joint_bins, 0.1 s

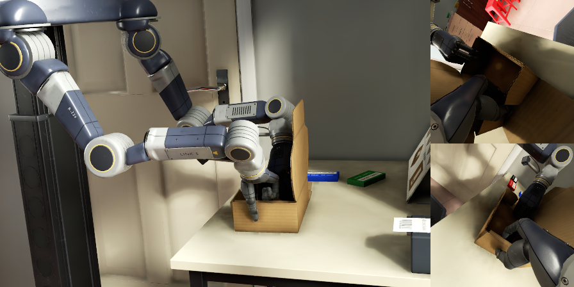R joints -10 44 -7 48 44 -89 -89, 518 20 43, 2 5 -100, -24 97 4, 3, tips 16 36 122, 22 54 122, 5 55 121, -11 45 59, -21 40 55. L joints 48 31 -51 77 52 -81 -91, 502 225 21, 26 15 -96, -6 99 14, 0, tips 19 -39 124, 20 -54 127, 3 -45 121, -10 -40 66, -22 -39 60. Torso joints 588. Base. Camera 1125 -1114 498, -52 83 -21, 85 51 -7

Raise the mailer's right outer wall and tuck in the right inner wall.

127 128 127 129 126 129 131 0 127 122 131 129 131 129 129 131 129 128 128 127 128 128 127 128 128 128 128 128 128 128 1 128 128 128 128 128 128 128 128 128 128 128 128 128 128 128 128 128 128 128
